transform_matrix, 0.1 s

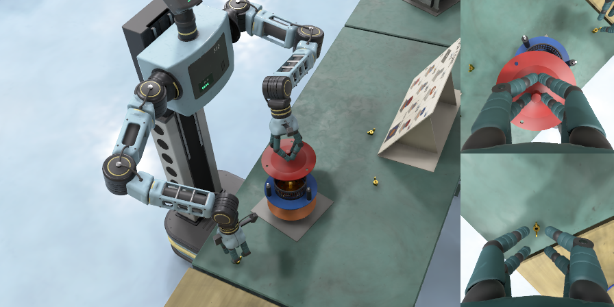R 455 -408 865, 0 0 -100, 92 -40 0, 22, tips 18 -19 131, 19 19 131, -19 19 131, -19 -19 131. L 469 -105 1013, 26 -23 -94, -68 -74 -1, 0, tips 19 8 131, 19 -6 130, -19 -17 131, -19 13 131. Base. Camera 1097 -1034 2292, -46 49 -74, 81 57 -13
right matrix: 0.403 0.915 -0.001 0.455 0.915 -0.403 0.003 -0.408 0.002 -0.002 -1.000 0.865; gripper: 0.022; thumb: 0.018 -0.019 0.131; index: 0.019 0.019 0.131; middle: -0.019 0.019 0.131; ring: -0.019 -0.019 0.131
left matrix: 0.689 -0.677 0.257 0.469 -0.638 -0.736 -0.228 -0.105 0.344 -0.007 -0.939 1.013; gripper: 0.000; thumb: 0.019 0.008 0.131; index: 0.019 -0.006 0.130; middle: -0.019 -0.017 0.131; ring: -0.019 0.013 0.131
base: 0.000 0.000 0.000

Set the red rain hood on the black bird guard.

right thumb: 0.019 -0.019 0.131; index: 0.019 0.018 0.131; middle: -0.019 0.020 0.131; ring: -0.019 -0.020 0.131
left matrix: 0.685 -0.683 0.253 0.490 -0.640 -0.730 -0.238 -0.136 0.347 0.002 -0.938 1.013; thumb: 0.019 0.006 0.129; index: 0.019 -0.002 0.129; middle: -0.019 -0.012 0.129; ring: -0.019 0.008 0.129
